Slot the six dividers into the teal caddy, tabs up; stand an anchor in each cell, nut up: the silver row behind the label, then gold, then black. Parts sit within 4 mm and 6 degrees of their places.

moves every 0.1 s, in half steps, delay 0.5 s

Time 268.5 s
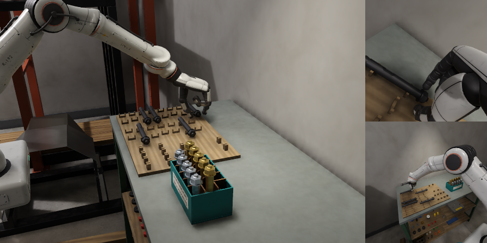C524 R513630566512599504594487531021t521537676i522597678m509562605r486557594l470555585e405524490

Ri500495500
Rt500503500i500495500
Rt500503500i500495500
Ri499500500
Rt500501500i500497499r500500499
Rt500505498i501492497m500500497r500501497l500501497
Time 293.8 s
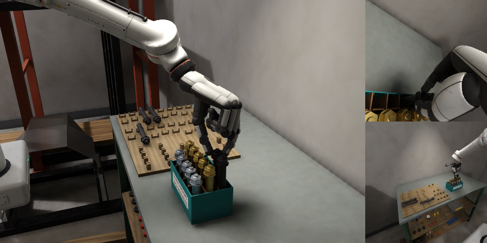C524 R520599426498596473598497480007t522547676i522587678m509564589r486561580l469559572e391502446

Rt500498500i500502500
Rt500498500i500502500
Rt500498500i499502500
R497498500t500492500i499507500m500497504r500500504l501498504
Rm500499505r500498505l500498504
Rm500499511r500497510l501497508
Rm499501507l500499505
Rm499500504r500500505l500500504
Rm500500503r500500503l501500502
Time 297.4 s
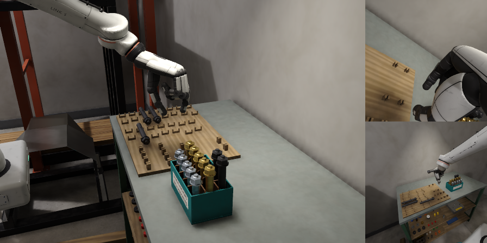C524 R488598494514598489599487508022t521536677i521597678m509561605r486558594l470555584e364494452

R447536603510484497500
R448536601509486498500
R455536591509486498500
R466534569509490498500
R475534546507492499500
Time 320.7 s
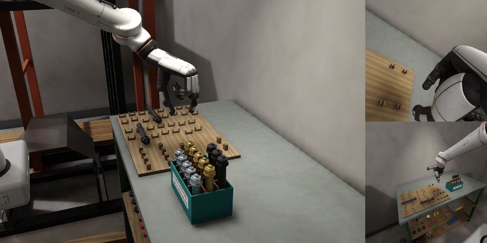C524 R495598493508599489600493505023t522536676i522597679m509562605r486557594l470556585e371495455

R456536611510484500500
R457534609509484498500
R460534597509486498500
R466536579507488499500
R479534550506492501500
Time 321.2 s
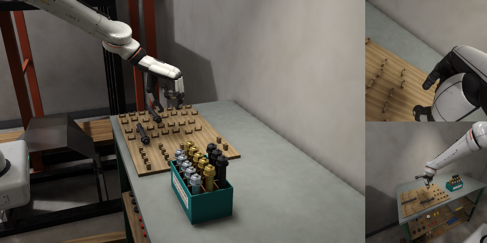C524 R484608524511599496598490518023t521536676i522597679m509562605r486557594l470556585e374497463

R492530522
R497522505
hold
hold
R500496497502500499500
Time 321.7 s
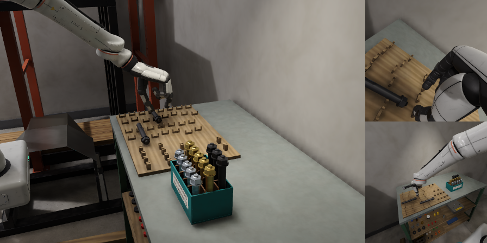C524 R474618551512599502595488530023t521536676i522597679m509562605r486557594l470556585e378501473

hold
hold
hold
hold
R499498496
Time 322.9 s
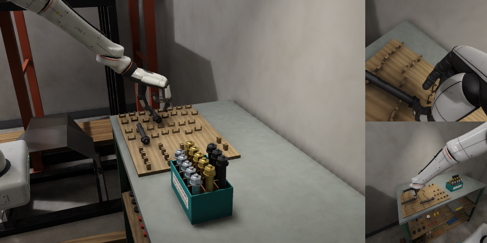C524 R474622553512599504594487530023t521536676i522597679m509562605r486557594l470556585e379502475

R496528495
R497526497502498499500
R499520498
R499510496
hold
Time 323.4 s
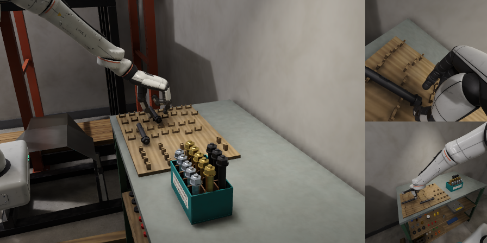C524 R473626553512599504594488532023t521536676i522597679m509562605r486557594l470556585e381503476

hold
Rt500502500i499496499
R499498498t500504500i499494499
hold
Rt500504500i500496500
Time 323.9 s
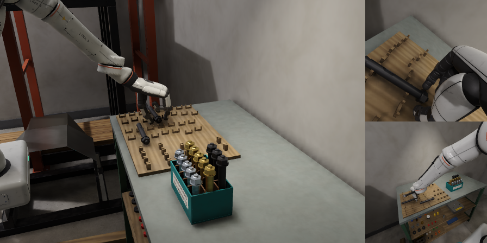C524 R473630553512599504594487533023t521536676i522597679m509562605r486557594l470556585e382504478

Rt500503500i500496500
Rt500503500
Rt500503500i500496500
Rt500504500i500496500
Rt500504500i500501500
Rt500499500i500499500
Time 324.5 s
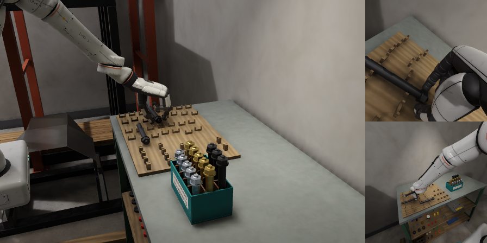C524 R473630553512599504594487532015t521541676i521591678m509562605r486557594l470556585e382504478

Rt500504498i501493498m500500498r500500499l500500499
Rt501510497i502487496m500499495r500500496l500500496
Rt501514496i502485495l501500496
Ri502487496m500500495r500500496l501501496
Rm500500495r500500496l501501496
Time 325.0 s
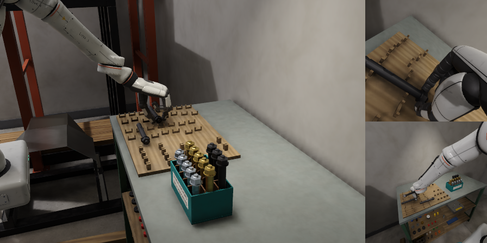C524 R473630553512599504594487532010t521544677i522589678m509562606r486557594l470556585e382504478

Rr500500496
Rt500509498i501492498m500500496r500501496l500501497
R499494498t500505499i500496499m500500496r500501496l500501497
R500484500500500503500i501495499m500500496r500501496l500501497
R500468500499500506500m500500496r499501497l500501497
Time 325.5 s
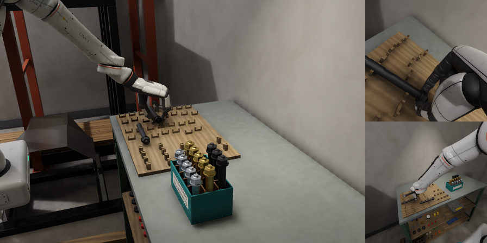C524 R473631553512599504594487532008t522545676i522586677m509562599r486557588l470557579e382504478

R501450502501500507500i501494498m500501497r499502498
R501438504501500507500t501508498i501492497m500501497r499502498
R499430514499500508500t501510498i501491497m500501498l500501499
R493426523499498511500t501511497i501490497r500502498
R488426536500498510500t501513497i502489497
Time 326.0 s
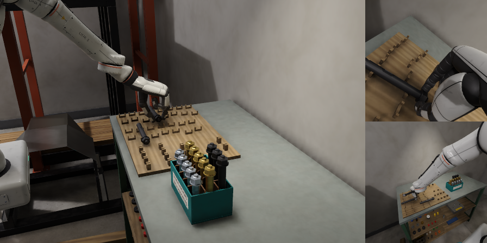C524 R473628553510599504594489532008t521545676i522586678m510562592r486558582l469558574e382503477

R484436544501500507500t501513496i502488496
R480444552t501513496i502487496
R480450558
R477462560
R477470557
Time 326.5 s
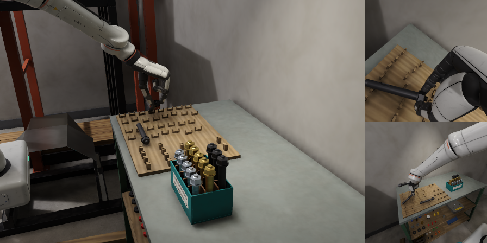C524 R472610559502600504594497533008t522545676i522586677m510564589r486561580l469560573e378501473

R483470542
R490460526
R498446504
R505438483
R513440459
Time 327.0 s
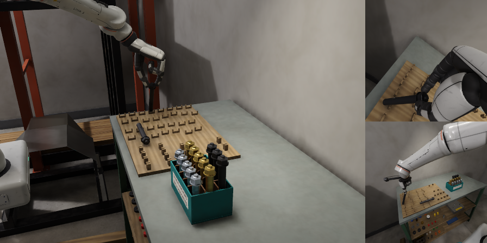C524 R466599575500600504595499532008t522546676i522585677m510564589r486561579l469560573e377503479

R519446441500502500500
R529462425497506500500
R536474414496510501500
R541482408493514501500
R544486405492516499500
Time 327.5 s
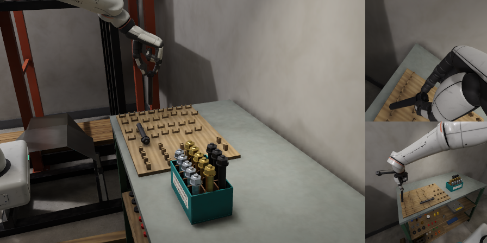C524 R466586574501600504595498532008t522546676i522586677m510564589r486561579l469560573e375501476

R544488405492516499500
R544486402492516499500
R544486405492516499500
R544486405490516500500
R546486404492516499500
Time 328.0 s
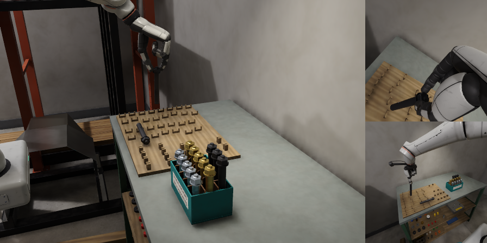C524 R476579552501600500597499523008t522546676i522586677m510564589r486561579l469560573e373498467

R546486404490516498500
R544486402490516498500
R544486405492514499500
R544486405492514499500
R545486407490516498500
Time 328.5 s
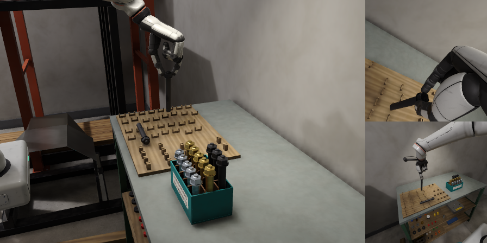C524 R488577525500600494600501508008t522546676i522586677m510564589r486561579l469560573e374497462

R546486404490516498500
R543488403492516499500
R540488406492514499500
R537488403492512499500
R531490398493510498500
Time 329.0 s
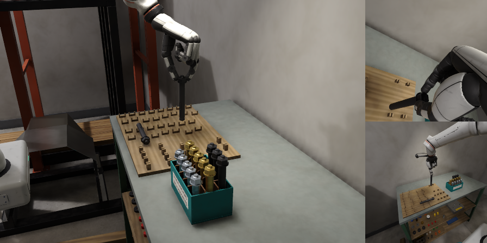C524 R501574499499599487600500493008t522546676i522586677m510564589r486561579l469560573e377497459

R522496400496508498500
R513496399496504498500
R507498404
R503498418
R502498436
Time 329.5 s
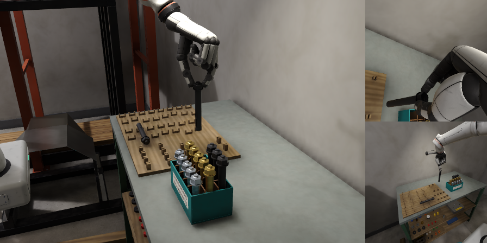C524 R512571472497598481598500481008t522546676i522586677m510564589r486561579l469560573e382498456

R502496455
R500496472
R497496484
hold
hold
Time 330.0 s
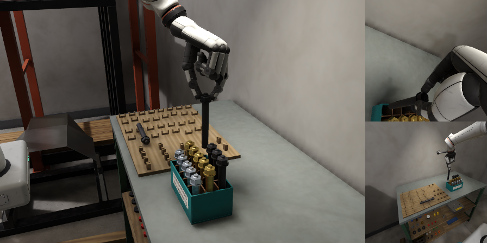C524 R514572448497598480598499479008t522546676i522586677m510564589r486561579l469560573e381498450

hold
hold
hold
R496496501
hold
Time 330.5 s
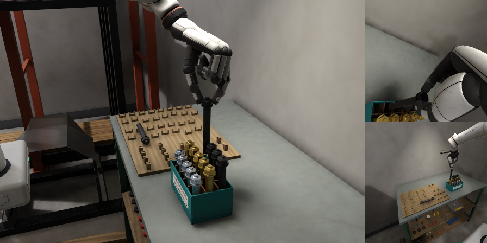C524 R515572444497598480598499479008t522546676i522586677m510564589r486561579l469560573e381498449

hold
hold
hold
hold
hold
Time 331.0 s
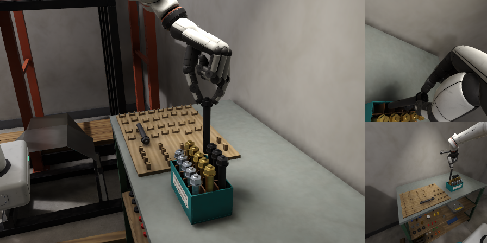C524 R514572444497598479598499479008t522546676i522586677m510564589r486561579l469560573e381498449

hold
hold
hold
R499500498496500498500
R497504497492500499500
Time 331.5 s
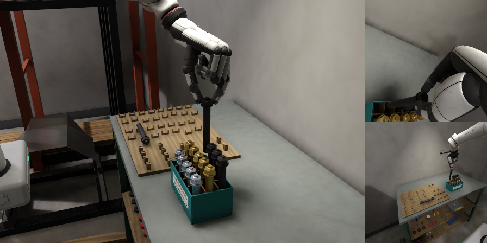C524 R514572444497598479598499479008t522546676i522586677m510564589r486561579l469560573e381498449

R496504495492500499500
R496506495493500501500
R496520495
R499538498
R499554498
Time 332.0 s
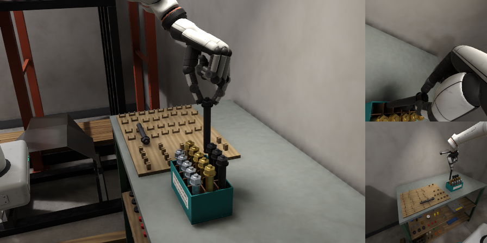C524 R515573444497597476598498479008t522546676i522586677m510564589r486561579l469560573e381498450

R497566500
R497572500
R497566500
R497550500
R496532501
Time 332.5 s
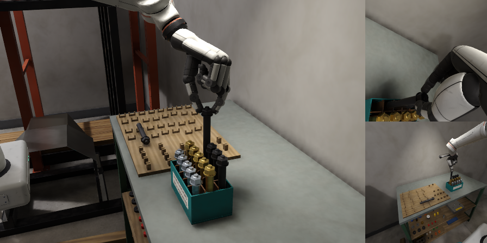C524 R515581443497596473598498479008t522546676i522586677m510564589r486561579l469560573e383498450

R497516500
R497514500
hold
hold
hold
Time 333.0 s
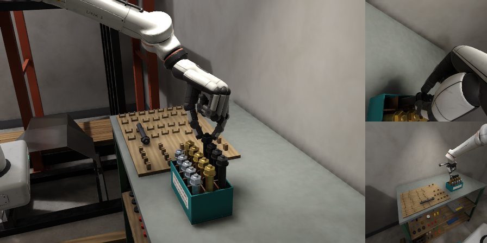C524 R515598443497596473598497480008t522546676i522586677m510564589r486561579l469560573e387500451

R496502498t501507498i501494498
Rt501500500i500499500
R497500500t500499500i500501500
Rt500498500i500502500
Rt500498500i500502500
Rt500498500i500503500
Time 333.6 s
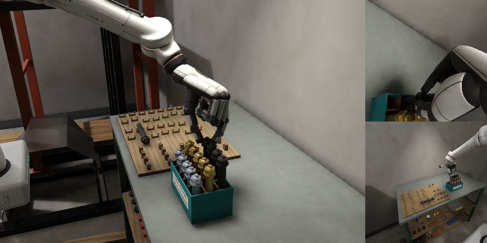C524 R515600443497596473598497480008t522546676i522586677m510564589r486561579l469560573e388500451

Rt500494500i499507500m500498504r500497504l501497503
Ri499507500m500496506r500496505l500498504
Rm499499510r500498509l501497508
Rt500498501m499500506r500499506l500500505
Rm500500504l501500503
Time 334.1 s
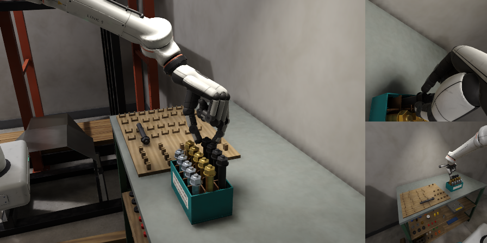C524 R515600443497596473598497480013t522542676i522589678m510564589r486561579l469560573e388500451

Rm500500503r500500503l501500502
Rm500500503r500500503l500500502
Rm500500503r500500503l500500502
Rm500500503r500500503l500500502
R499490498m500501503
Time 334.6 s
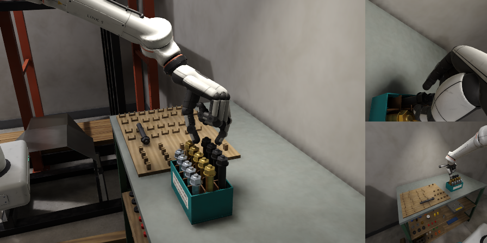C524 R515600443497596473598497480021t521536677i521597678m509560599r486557589l469557580e388500451

R499474498i500500501l501499501
R494456502m499501502l501499501
R488446510
R477452526499496498500
R463474546500492497500i500499499
R448492566503486497500
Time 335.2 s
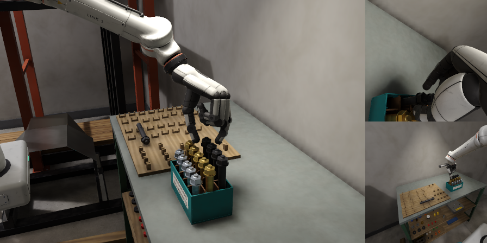C524 R515598443497596473598497480021t521536677i521597678m509561604r486557594l469556584e387500451

R433504583503480497500
R425518589503480497500
R424534590503480497500
R428544586504478499500
R427552588504478499500
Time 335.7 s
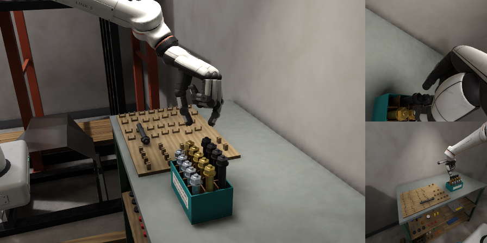C524 R507589453501596474599495486021t521536677i522596678m508561605r486557594l470555584e377496451

R429554584506478498500
R429556584506478498500
R430556582504478499500
R432556584504478499500
R437556577506480501500
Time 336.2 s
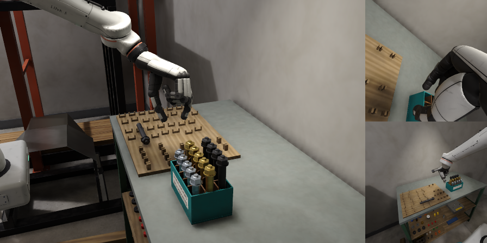C524 R488598477510597476599491506021t521536677i522596678m508561605r486557594l470555584e363494451

R448552560506484501500
R465548539504490499500
R483538517503496500500
R494526505503498503500
hold
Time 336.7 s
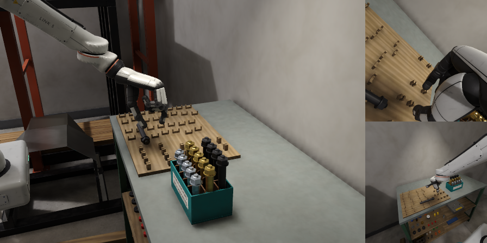C524 R471613501518597481596487526021t521536677i522596678m508561605r486557594l470555584e360493452

R500502497
hold
hold
R499510498
R499522498500502500500
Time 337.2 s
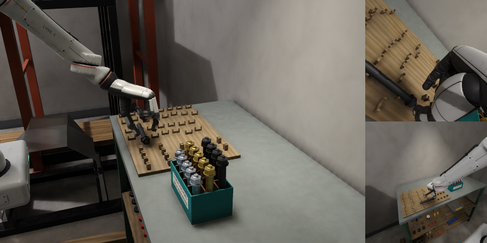C524 R466622507518597484594487530021t521536677i522596678m508561605r486557594l470555584e364494455

R499530498
R499530498500502500500
R497528497
R497520497
R499510498
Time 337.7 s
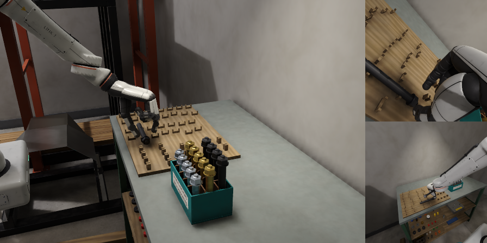C524 R466624506518597484595487530021t521536677i522596678m508561605r486557594l470555584e365494456

hold
hold
Rt500504500i500498500
Rt500506500i500496500
hold
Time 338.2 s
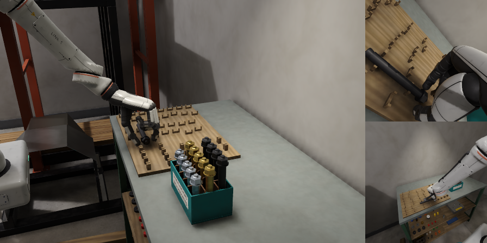C524 R466631506518597484595487529021t521536677i522596678m508561605r486557594l470555584e370496460

Rt501506500i500496500
Rt500505500i500496500
Rt500505500i500496500
Rt500500499i500496500
Ri500495500
Rt500504499i500498499
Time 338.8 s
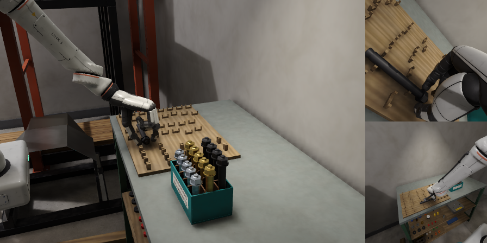C524 R466631506518597484595487529013t521542677i522593678m508561605r486557594l470555584e370496460

Rt501508499i501495498m500501497r500500497l500500498
Rt501509498i500495498m501500495r500500496l501500496
Rr500500496l501501496
Rm500500495r500500496l501501496
Rt501506499m500500495r500500496l501501496
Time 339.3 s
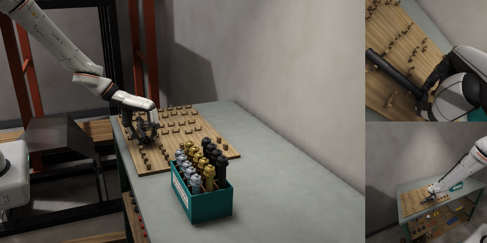C524 R466631506518597484595487529009t521544676i522588678m508561605r486557594l470555584e370496460

Ri501494499r500501496
Rm500500496r500501496l500501497
Rm500500496r499501496l500501497
R500500497
R502500496m500501497r499501497l500501498
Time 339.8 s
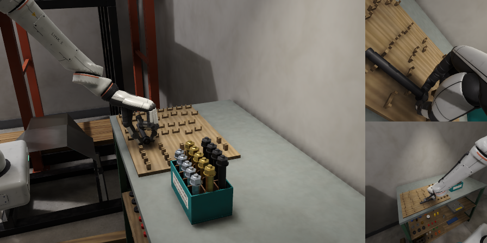C524 R466631506518597484595487529007t521547676i522589678m509562598r486557587l470557578e370496460

hold
hold
Rm500501499r500502499
hold
R499492498503500500500
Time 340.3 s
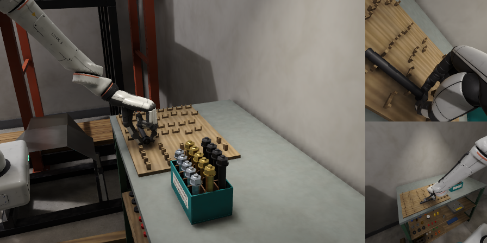C524 R466631506518597484595487529007t521547677i522588678m509562592r486558582l470558574e370496460

R502480499507500505500t500508498i500493498m500500499
R502466499509500508500t500507498i500494498r500501499l500500499
R502456499512500508500t500509498i501492498
R500454500512500508500t501510497i502491497l500501499
R501454502512498508500t501512497i502489497m500500499
R501458507512498508500t501513496i502487496
R500460510512500508500t501514496
